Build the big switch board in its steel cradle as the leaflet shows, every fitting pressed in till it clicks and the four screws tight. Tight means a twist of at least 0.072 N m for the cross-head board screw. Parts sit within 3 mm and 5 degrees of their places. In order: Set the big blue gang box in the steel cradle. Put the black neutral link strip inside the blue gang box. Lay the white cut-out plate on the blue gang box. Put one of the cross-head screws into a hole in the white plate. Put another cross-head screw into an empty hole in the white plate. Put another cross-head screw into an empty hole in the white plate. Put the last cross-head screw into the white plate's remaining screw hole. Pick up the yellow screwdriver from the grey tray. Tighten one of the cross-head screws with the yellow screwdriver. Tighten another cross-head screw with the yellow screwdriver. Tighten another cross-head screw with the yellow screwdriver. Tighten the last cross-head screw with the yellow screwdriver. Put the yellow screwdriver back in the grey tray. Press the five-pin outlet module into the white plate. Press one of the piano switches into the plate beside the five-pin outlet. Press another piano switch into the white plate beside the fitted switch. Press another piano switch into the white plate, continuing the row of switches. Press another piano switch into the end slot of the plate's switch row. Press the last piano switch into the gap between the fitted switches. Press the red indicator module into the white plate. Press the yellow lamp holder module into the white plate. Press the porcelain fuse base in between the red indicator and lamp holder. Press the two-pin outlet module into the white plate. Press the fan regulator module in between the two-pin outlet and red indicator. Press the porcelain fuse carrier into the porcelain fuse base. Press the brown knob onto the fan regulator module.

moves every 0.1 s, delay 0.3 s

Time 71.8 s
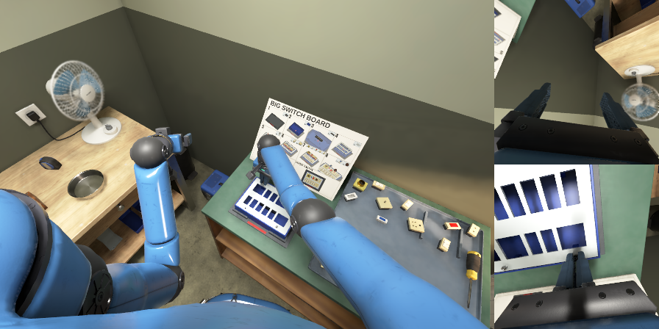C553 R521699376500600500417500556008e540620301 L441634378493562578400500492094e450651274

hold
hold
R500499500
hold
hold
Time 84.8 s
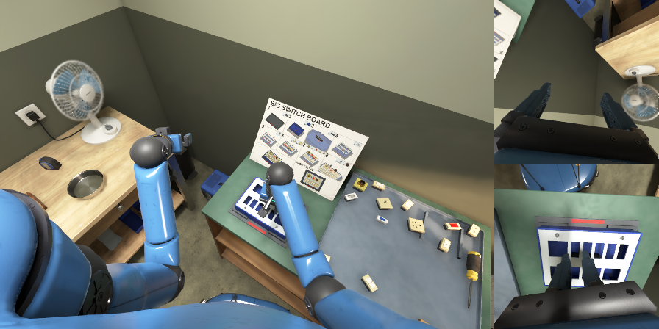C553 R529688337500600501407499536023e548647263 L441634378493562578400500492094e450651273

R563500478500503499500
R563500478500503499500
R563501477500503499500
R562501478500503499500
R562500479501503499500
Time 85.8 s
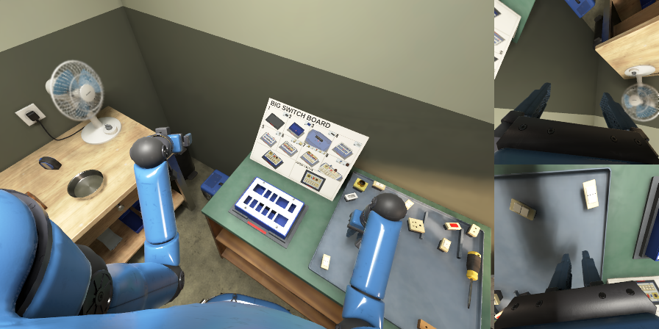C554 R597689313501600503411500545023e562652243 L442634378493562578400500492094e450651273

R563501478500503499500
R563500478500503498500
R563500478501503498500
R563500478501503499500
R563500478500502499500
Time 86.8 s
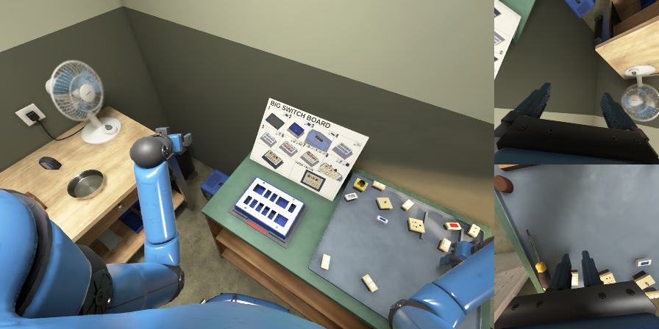C554 R666689289502600505416499554023e591644250 L441634378493562578400500492094e450651273

R533516488
R515521494
R504517498
R501510500
R501505500
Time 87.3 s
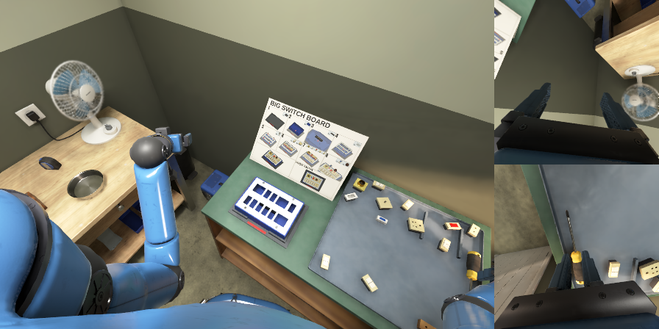C553 R690695281502600505417499556023e612632252 L441634378493562578400500492094e450651273

hold
R500501500
hold
hold
hold
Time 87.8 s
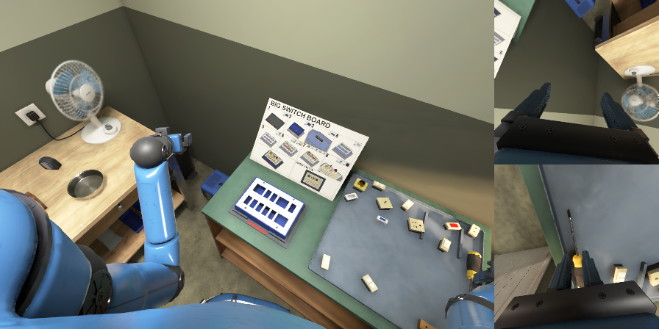C554 R691699280503600505417500556023e614631252 L441634378493562578400500492094e450651273

hold
R500508500
R500517500500501500500
R500522500
R500522500
R499517500
R500510500
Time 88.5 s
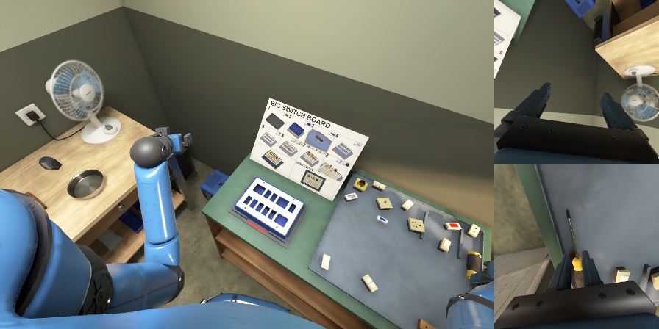C554 R691703280503600505418500557023e615630252 L442634378493562578400500492094e450651273

hold
hold
R499500499500500500477
hold
R500500500
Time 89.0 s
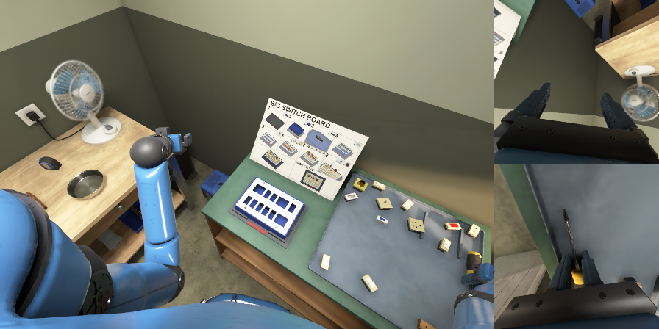C554 R691711280503600505418500557023e617628253 L441634378493562578400500492094e450651273

hold
hold
hold
hold
hold
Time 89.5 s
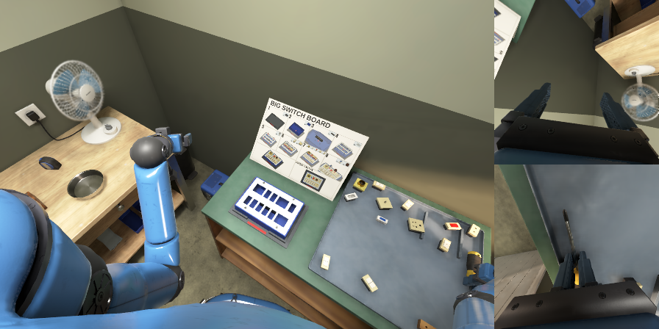C554 R691711280503600505418500557006e617628253 L441634378493562578400500492094e450651273

R500498500 L500498500
R500492500e499493499 L500492500e500492500
R500484500e499484499 L500484500e500484499
R500477500e499481499 L499477499e500479501
R499474499e497483499 L499475499e500479503
R499475499e498482499 L500476500e500479503
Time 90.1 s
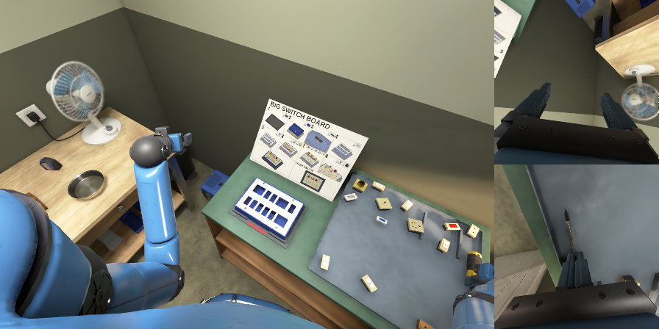C554 R691710280503600505418500557005e616629252 L441634378493562578400500492094e450652274

R500478500e500480499 L500479500e500479501
R501480500e500480500 L500481500e500480499
R501481500e500480500 L500481500e500480500
R500482500e500481500 L500481500e500481499
R500484500e501480500 L499484500e500481497
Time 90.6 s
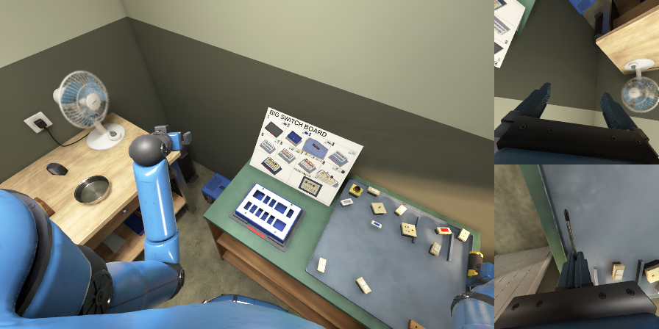C554 R691709280503600505418500557005e616630252 L442632378493562578400500492094e450652275

R500490500e502483500 L499491500e500486494
Re501492500
hold
hold
hold
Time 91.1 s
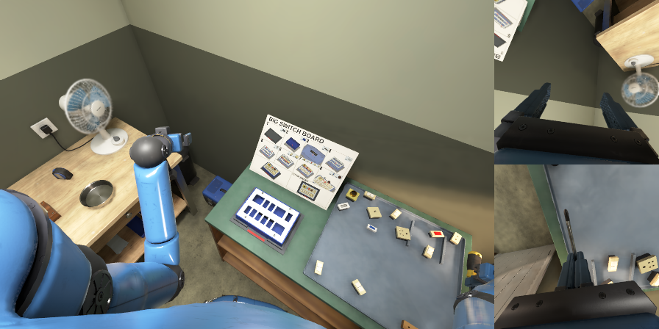C554 R691711280503600505418500557005e617628253 L441634378493562578400500492094e450652274

hold
L500500499 B495501495
B483502481
R499499498501500500500 B468503464
B455504451
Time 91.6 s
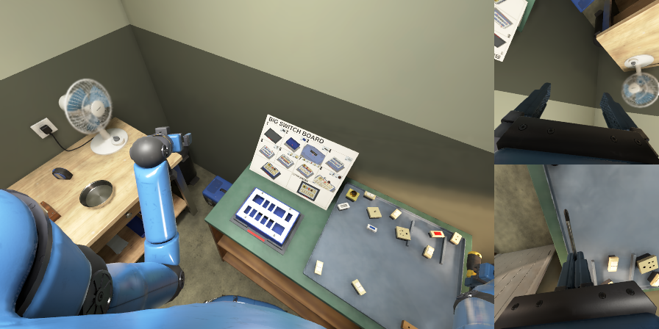C554 R691711280503600505418500557005e617628253 L441634378493562578400500492094e450651273

B449505444
B450505445
B457505453
B470504466
B487502483
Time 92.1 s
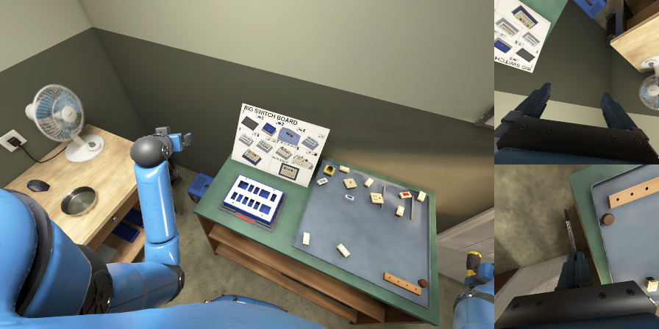C553 R690711280503600505418499557005e616628259 L441634379493562578400500492094e449651276

hold
hold
hold
hold
hold
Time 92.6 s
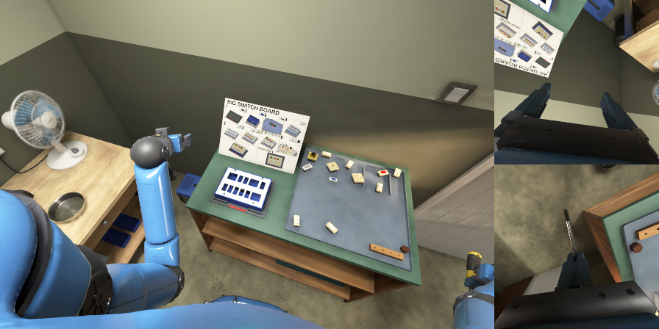C553 R691710280503600505418500557005e618628252 L442634378493562578400500492094e451651273

hold
R499498500 L498500500
hold
hold
R491499505500498501500
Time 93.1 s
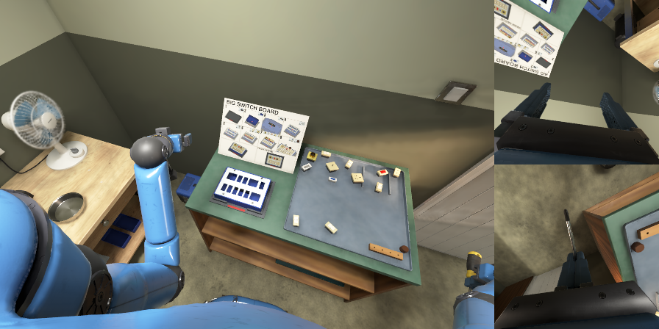C553 R691711281503600506418499557005e617628254 L442634379493562578400500492094e450651275

R477496507500495501500
R460495511500490502500
R447493517501485504500
R440493521501482505500
R438494523501480505500
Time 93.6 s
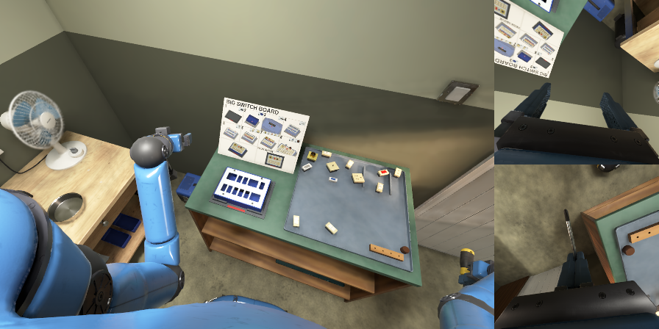C554 R683710283502600505415499552005e611632252 L441634378493562578400500492094e450651273

R439495523501479506500
R439495522502478507500
R439494522504476507500
R439494522504475507500 L501500498500500500460
R438494522505475507500 L508506494497502498460
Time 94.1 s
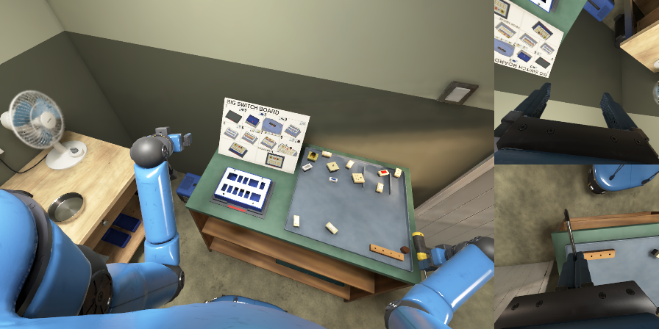C554 R651706294491599505402490518005e590645250 L442634378493562578400500492094e451651273

R438494522506475507500 L517513489493504494460
R438493522507474507500 L531523481486508489500
R438493522508474508500 L544531473479512484463
R439494522508475508500 L548533470476514480500
R439494522509475507500 L547531470476515478500
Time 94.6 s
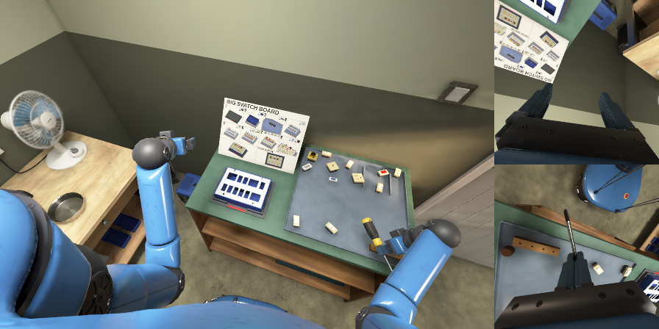C554 R618703306477597506407479470005e575650248 L447638375501568573400506496080e451651273

R438493523510475507500 L545529470476516477500
R438493523510476507500 L544527470477516476500
R438493523511478507500 L545526469478516475500
R439493522511479507500 L545526469479515475500
R439492522511480507500 L544525472482513476500
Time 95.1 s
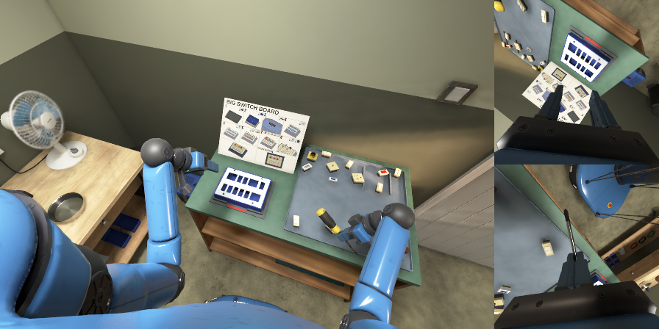C553 R583700318462592506435478427005e566652246 L473656358546583532411545511050e451651273

R439492522511481506500 L541522476486510480500
R441493522511483506500 L531518484491506487500
R444493521510485505500 L521513491495503494500
R452494518508489504500 L513508496
R462495514506492503500 L508505499500500499500
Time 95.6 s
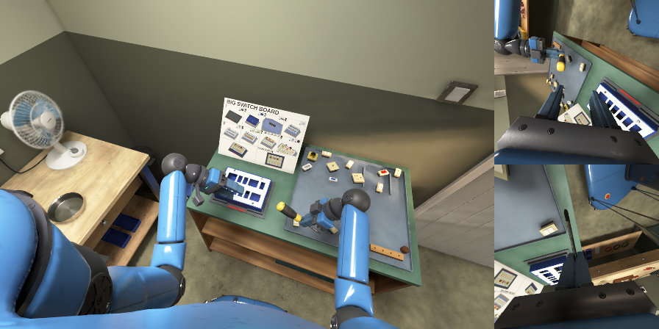C554 R550696330450586507470490405005e561652248 L496669344579561492440580508050e451652271

R474496510504495503500 L504503500
R484497506502497502500 L502501500
R493499503
R498499502501500500500
hold
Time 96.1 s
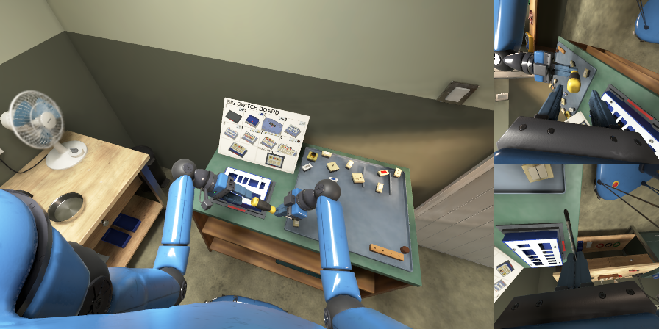C554 R529694338444582507486499401005e559651254 L502673342581557490443582507050e452652269

hold
hold
hold
L500500499
hold
L500499499
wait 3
